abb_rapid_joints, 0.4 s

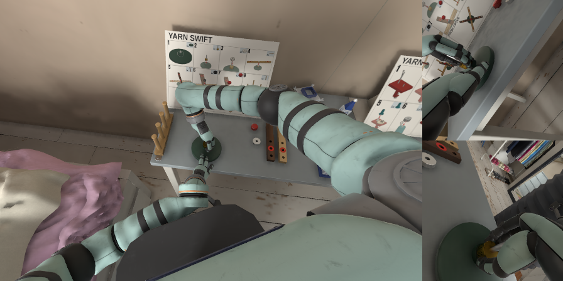R joints 63 22 -76 53 132 -122 -107, 434 -138 40, 0 0 -100, -98 -20 0, 21, tips 13 24 104, 18 57 106, 3 57 106. L joints 26 8 -72 93 11 -85 76, 323 -70 1, 10 11 -99, -86 51 -3, 25, tips 46 -87 63, 22 -121 81, 4 -129 85. Torso joints 280. Base. Camera 110 -16 671, 46 -20 -87, -33 -94 4
T_ROB_R: MoveAbsJ [63.5,22.3,-76.0,53.2,132.4,-121.9,-107.2], vmax, fine, tool0;
T_ROB_R: g_MoveTo 20.6;
T_ROB_R: Set_thumb [13.0,23.7,104.1];
T_ROB_R: Set_index [18.4,56.8,105.7];
T_ROB_R: Set_middle [2.8,57.0,105.5];
T_ROB_L: MoveAbsJ [26.3,8.1,-72.1,93.2,11.4,-85.5,76.4], vmax, fine, tool0;
T_ROB_L: g_MoveTo 24.6;
T_ROB_L: Set_thumb [46.1,-87.5,62.7];
T_ROB_L: Set_index [22.3,-120.5,80.9];
T_ROB_L: Set_middle [3.7,-128.7,85.5];
Set_torso [279.9];
Set_base [0.0,0.0,0.0];

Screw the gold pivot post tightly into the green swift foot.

T_ROB_R: MoveAbsJ [58.4,30.2,-69.7,58.5,133.8,-104.9,-89.5], vmax, fine, tool0;
T_ROB_R: g_MoveTo 5.0;
T_ROB_R: Set_thumb [14.7,41.8,98.0];
T_ROB_R: Set_index [17.3,43.3,101.1];
T_ROB_R: Set_middle [3.8,49.6,102.5];
T_ROB_L: MoveAbsJ [26.6,7.8,-71.7,92.4,13.1,-85.9,75.6], vmax, fine, tool0;
T_ROB_L: g_MoveTo 9.6;
T_ROB_L: Set_index [22.3,-120.7,81.0];
T_ROB_L: Set_middle [5.9,-118.6,94.3];
Set_base [0.1,0.1,0.0];
